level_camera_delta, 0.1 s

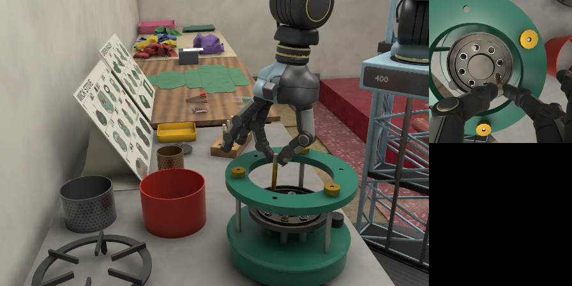R 111 337 738, -13 99 -4, -84 -8 54, 4, tips 0 -15 175, 30 94 176, 0 12 177, -30 95 176. Base. Camera 540, -1 39 92, 100 3 0

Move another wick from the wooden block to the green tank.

R500514500501500500496t500507497i500500500m500490496r500500500 B500500500
